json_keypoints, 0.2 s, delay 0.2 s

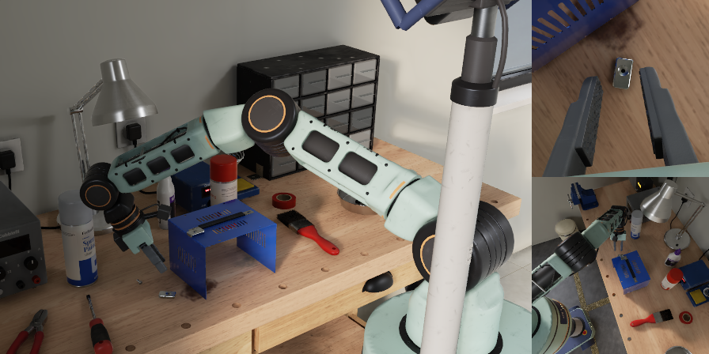R 629 134 73, -30 -40 -87, -83 55 3, 29. Camera -419 971 884, 61 -68 -41, -74 -68 2
{"arm": {"points": [665.0, 181.8, 177.0, 649.5, 120.2, 72.3, 608.8, 147.0, 73.9]}}

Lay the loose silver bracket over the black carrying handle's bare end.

{"arm": {"points": [670.7, 167.6, 150.8, 645.8, 115.6, 42.8, 614.9, 153.3, 42.7]}}
